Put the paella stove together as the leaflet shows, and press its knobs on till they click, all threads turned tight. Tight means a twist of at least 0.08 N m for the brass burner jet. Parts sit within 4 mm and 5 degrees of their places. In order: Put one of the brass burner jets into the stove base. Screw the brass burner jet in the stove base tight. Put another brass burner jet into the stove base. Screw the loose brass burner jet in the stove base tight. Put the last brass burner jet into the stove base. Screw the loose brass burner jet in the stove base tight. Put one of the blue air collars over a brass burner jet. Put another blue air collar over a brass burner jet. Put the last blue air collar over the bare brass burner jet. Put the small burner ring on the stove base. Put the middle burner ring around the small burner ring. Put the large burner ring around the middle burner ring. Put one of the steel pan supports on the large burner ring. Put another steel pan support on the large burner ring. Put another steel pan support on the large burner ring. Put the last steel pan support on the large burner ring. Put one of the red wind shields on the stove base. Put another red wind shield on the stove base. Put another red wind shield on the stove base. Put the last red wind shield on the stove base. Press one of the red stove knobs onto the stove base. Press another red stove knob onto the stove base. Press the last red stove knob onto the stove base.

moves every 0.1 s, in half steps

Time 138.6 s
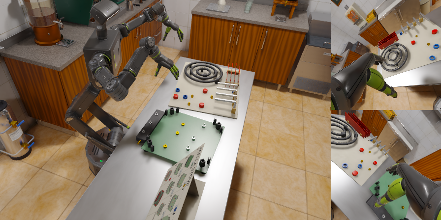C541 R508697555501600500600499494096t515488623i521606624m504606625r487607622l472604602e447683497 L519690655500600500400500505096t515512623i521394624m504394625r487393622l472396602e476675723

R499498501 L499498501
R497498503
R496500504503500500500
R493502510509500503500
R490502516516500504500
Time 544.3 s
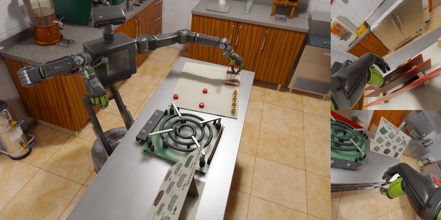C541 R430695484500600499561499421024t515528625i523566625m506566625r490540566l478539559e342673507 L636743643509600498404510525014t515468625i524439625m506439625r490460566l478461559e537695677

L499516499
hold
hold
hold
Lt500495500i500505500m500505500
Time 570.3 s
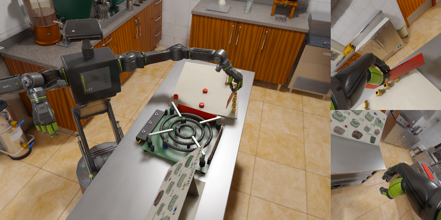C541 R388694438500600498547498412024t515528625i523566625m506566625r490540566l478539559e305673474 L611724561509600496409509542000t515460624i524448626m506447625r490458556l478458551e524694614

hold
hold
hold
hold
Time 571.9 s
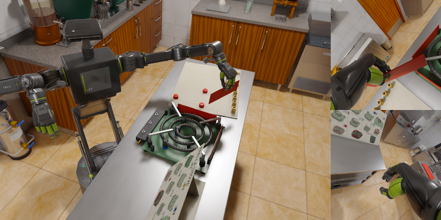C541 R388695437500600499547499412024t515528625i523566625m506566625r490540566l478539559e305673474 L588702533506600496431507572000t515460624i525449625m506446625r490458556l478458551e527690605

L419492411501536501500
L417496410501538501500e508490463
L417496410501540501500e508488457
L419494411501540501500e506488453
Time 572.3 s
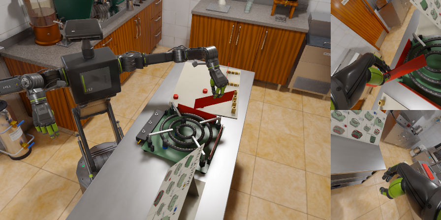C541 R388695437500600499547499412024t515528625i523566625m506566625r490540566l478539559e305674474 L571702513504600496454505589000t515460624i525449625m506446625r490458556l478458551e528689598

L419496411501540501500
L420496410501540501500
L420498410501540501500
L419498411501538501500
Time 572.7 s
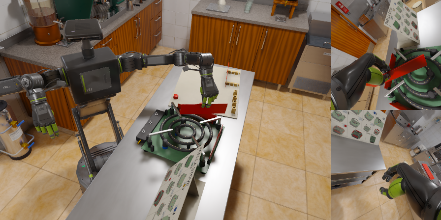C541 R388695437500600499547499412024t515528625i523566625m506566625r490540566l478539559e305673474 L554702493502600497483503598000t515460624i525449625m506446625r490458556l478458551e529687585

L419496411501538501500
L420496413503538500500e488486414
L419500411503538500500e481486416
L420504413500534500500e478490413
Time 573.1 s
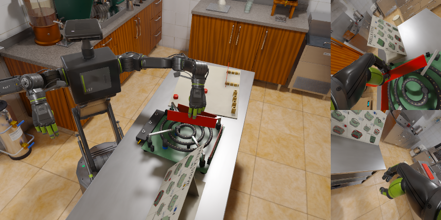C541 R388695436500600499547499412024t515528625i523566625m506566625r490540566l478539559e305673474 L537703474501600499511501599000t515460624i525449625m506446625r490458556l478458551e527684567

L420512413500534500500e471498411
L425530417501532499500t504481493i495511495m500508496e469506414
L432548424501528499500e467514421
L448568442500526500500
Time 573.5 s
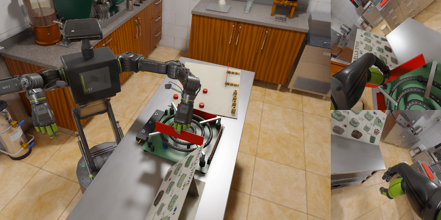C541 R388695436500600499547499412024t515528625i523566625m506566625r490540566l478539559e305673474 L521711455501600500533500594000t515460624i522448625m506447625r490457556l478458551e520685549

L465586464500522500500
L483578483500514500500
L494554494499506499500
L499528501i499511495
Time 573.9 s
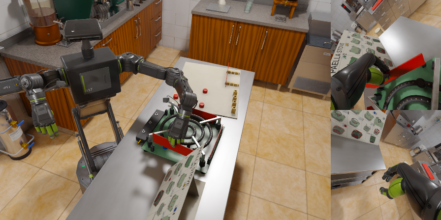C541 R388695436500600499547499412024t515528625i523566625m506566625r490540566l478539559e305673474 L518726451502600500542499591000t515460624i522448625m506447625r490457556l478458551e518693544

L499508504
hold
hold
hold
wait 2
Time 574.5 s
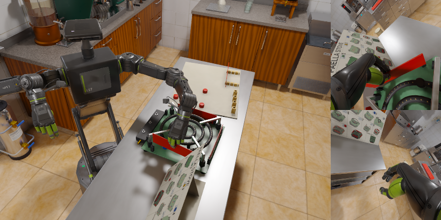C541 R388695436500600499547499412024t515528625i523566625m506566625r490540566l478539559e305673474 L518727452502600500542499591000t515460624i524449625m506447625r490457556l478458551e519694544

L502496504
hold
hold
hold
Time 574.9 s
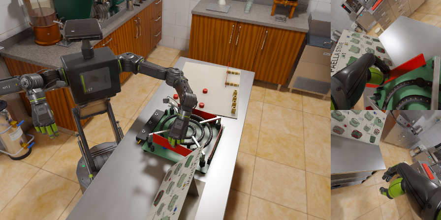C541 R388695436500600499547499412024t515528625i523566625m506566625r490540566l478539559e305673474 L518727452502600500542499591000t515460624i524449625m506447625r490457556l478458551e519694544

L502506507493490507500
L502514513487482510500
L503514514490486507500
L502506507
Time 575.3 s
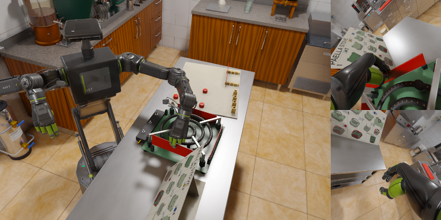C541 R388695437500600499547499412024t515528625i523566625m506566625r490540566l478539559e305673474 L519729453497600494534507594000t515460624i524448625m506447625r490457556l478458551e522698550

L500502500
L497500497500502500500
L497500497
L499500499500502500500
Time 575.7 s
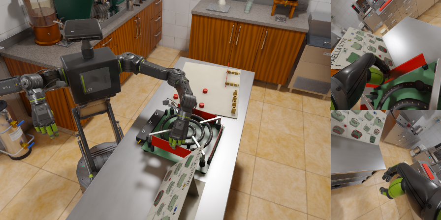C541 R388695436500600499547499412024t515528625i523566625m506566625r490540566l478539559e305673474 L518730452497600494534507594000t515460624i524448625m506447625r490457556l478458551e521698550

L503502500
L504506501500500500500
L504508501
L503506500
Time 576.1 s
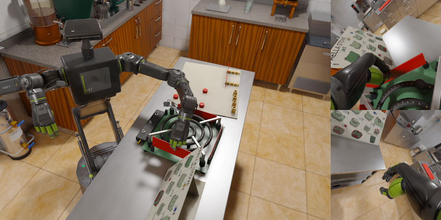C541 R388695436500600499547499412024t515528625i523566625m506566625r490540566l478539559e305673474 L519732452497600494535507594000t515460624i524448625m506447625r490457556l478458551e521699549

L503502500
hold
hold
hold
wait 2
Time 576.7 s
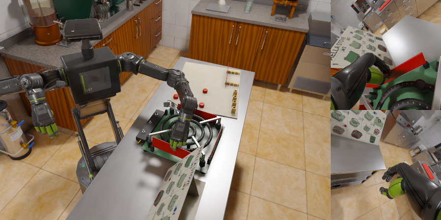C541 R388695436500600499547499412024t515528625i523566625m506566625r490540566l478539559e305673474 L519732452497600494535507594000t516460624i524448625m506447625r490457556l478458551e521699549

L503500503499498499500
L503502503498498496500
hold
L504500504
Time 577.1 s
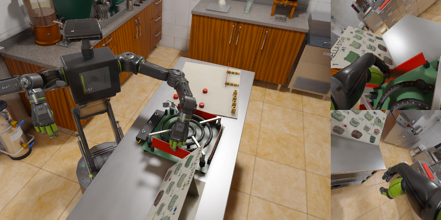C541 R387695436500600499547499412024t515528625i523566625m506566625r490540566l478539559e305673474 L519733452498600494534507594000t516460624i524448625m506447625r490457556l478458551e521699549

hold
L506502506499502499500
L504504504
L503504503
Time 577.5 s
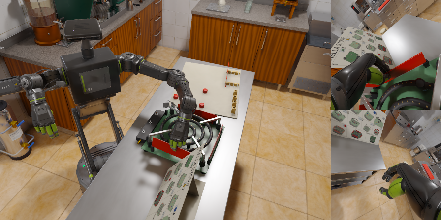C541 R387695436500600499547499412024t515528625i523566625m506566625r490540566l478539559e305673474 L519733452499600493535507593000t516460624i524448625m506447625r490457556l478458551e521700550

L501506501499498499500
L499506501498498496500
R500498503 L499506504497500494500t502481492i497510496e504494507
L499506504497500494500e504494507
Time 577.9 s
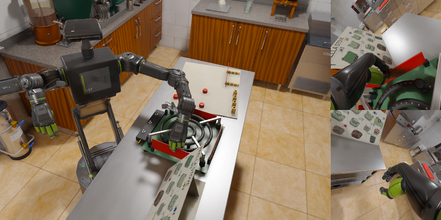C541 R388695436500600499547499412024t515528625i523566625m506566625r490540566l478539559e305673474 L519735452502600492535507593000t516460624i524448625m506447625r490457556l478458551e522700551

L499506504e502504504
L499508504e500508500
L500508503e500504500
L500510503
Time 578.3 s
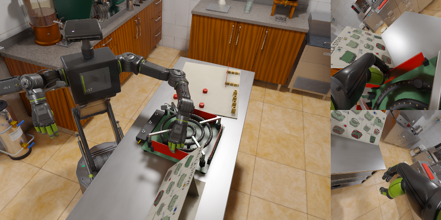C541 R388695436500600499547499412024t515528625i523566625m506566625r490540566l478539559e305674474 L519737452502600492535507593000t516460624i523448625m506447625r490457556l478458551e522700552

L500508503
L500508503
L500510503
L500510503
